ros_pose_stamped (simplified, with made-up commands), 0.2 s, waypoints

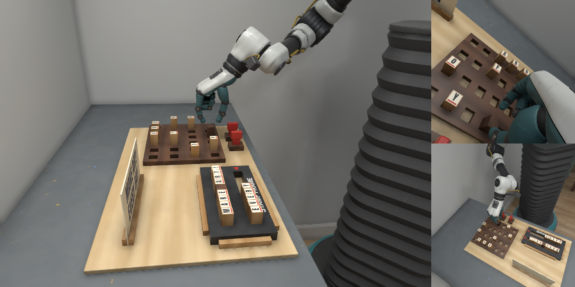R 364 -495 80, 0 0 -100, 71 -70 0, 16, tips 15 25 124, 16 69 125, 6 44 74, -10 40 66, -21 39 59. Base. Camera 968 -14 387, -71 -54 -45, -62 79 3
pose: {position: {x: 0.3643, y: -0.4946, z: 0.0796}, orientation: {x: 0.922, y: 0.387, z: 0.000, w: 0.000}}
gripper: {position: 0.0162}
thumb: {thumb_x: 0.0151, thumb_y: 0.0252, thumb_z: 0.1240}
index: {index_x: 0.0156, index_y: 0.0693, index_z: 0.1252}
middle: {middle_x: 0.0063, middle_y: 0.0435, middle_z: 0.0738}
ring: {ring_x: -0.0099, ring_y: 0.0404, ring_z: 0.0658}
little: {little_x: -0.0211, little_y: 0.0389, little_z: 0.0595}
base: {forward: 0.0000, left: 0.0000, turn_left: 0.000}

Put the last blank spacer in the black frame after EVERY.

pose: {position: {x: 0.3613, y: -0.4983, z: 0.0761}, orientation: {x: 0.922, y: 0.387, z: -0.001, w: 0.000}}
gripper: {position: 0.0165}
thumb: {thumb_x: 0.0152, thumb_y: 0.0250, thumb_z: 0.1241}
index: {index_x: 0.0155, index_y: 0.0686, index_z: 0.1252}
middle: {middle_x: 0.0063, middle_y: 0.0436, middle_z: 0.0737}
ring: {ring_x: -0.0099, ring_y: 0.0405, ring_z: 0.0653}
little: {little_x: -0.0210, little_y: 0.0393, little_z: 0.0591}
